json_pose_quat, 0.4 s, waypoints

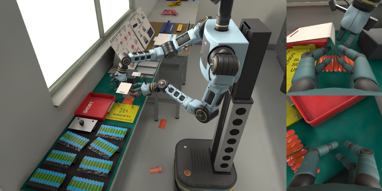R 633 -97 825, 28 17 -95, 77 -63 11, 12, tips 18 2 126, 19 30 131, -19 11 131, -19 -73 128. L 528 -34 864, 93 -18 -31, -20 -98 -3, 14, tips 19 15 131, 19 -15 131, -19 -15 131, -19 15 131. Base. Camera 335 1083 1675, 9 -79 -60, -100 -8 -3
{"right": {"position": [0.633, -0.097, 0.825], "rotation": [0.015, -0.888, -0.429, -0.163], "gripper": 0.012, "thumb": [0.018, 0.002, 0.126], "index": [0.019, 0.030, 0.131], "middle": [-0.019, 0.011, 0.131], "ring": [-0.019, -0.073, 0.128]}, "left": {"position": [0.528, -0.034, 0.864], "rotation": [0.047, 0.806, -0.091, 0.584], "gripper": 0.014, "thumb": [0.019, 0.015, 0.131], "index": [0.019, -0.015, 0.131], "middle": [-0.019, -0.015, 0.131], "ring": [-0.019, 0.015, 0.131]}, "base": [0.000, 0.000, 0.000]}

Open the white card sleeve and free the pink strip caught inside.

{"right": {"position": [0.633, -0.097, 0.823], "rotation": [0.011, -0.888, -0.430, -0.165], "gripper": 0.011, "ring": [-0.019, -0.074, 0.128]}, "left": {"position": [0.529, -0.032, 0.884], "rotation": [0.070, 0.787, -0.090, 0.606]}}
